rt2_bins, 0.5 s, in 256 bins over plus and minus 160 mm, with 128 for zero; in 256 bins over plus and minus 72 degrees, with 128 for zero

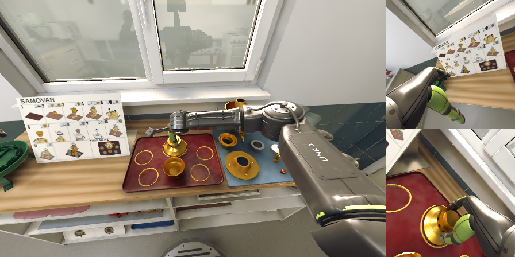R 552 43 61, 1 -2 -100, 97 25 1, 70, tips 15 8 125, 24 94 127, 6 93 126, -10 43 56, -22 41 51. L 342 440 305, -1 0 -100, -88 -48 1, 96, tips 15 12 123, 21 -106 124, 4 -106 125, -13 -107 122, -28 -104 102. Base. Head -6 42. Camera 105 -6 543, 74 -7 -67, -10 -100 0

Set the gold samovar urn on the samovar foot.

0 128 127 157 127 127 128 36 128 127 128 128 128 127 128 125 128 128 127 132 128 127 132 128 128 128 128 128 128 0 128 128 128 128 128 128 128 128 128 128 128 128 128 128 128 128 128 128 128 128
